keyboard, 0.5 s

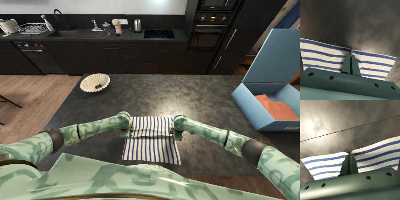R 164 689 251, 0 100 0, -3 0 -100, 2. L -147 690 265, 0 100 0, 4 0 100, 3. Base. Head 10 50. Camera 713, 0 77 64, 100 0 0

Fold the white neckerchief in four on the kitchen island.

R> d1 r50 w5 i3 L> r50 w6 i3 x3
